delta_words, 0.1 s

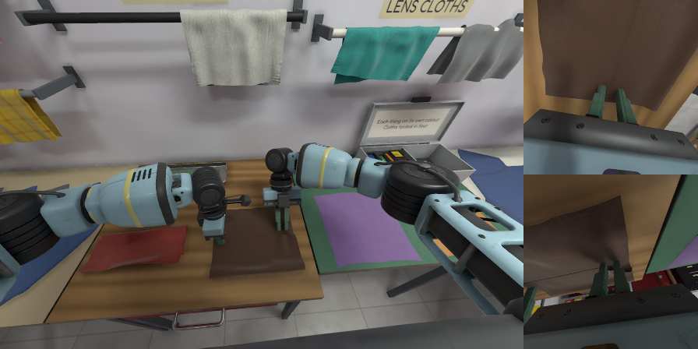R 65 509 280, 5 82 -57, 100 -1 6, 12. L -123 513 247, 0 100 -10, 8 -10 -99, 20. Base. Head -5 45. Camera 1313, 0 71 71, 100 0 0

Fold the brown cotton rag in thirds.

R left 1 away 8 tipaway 5 L left 1 down 1 away 8 tipaway 4 tipleft 1
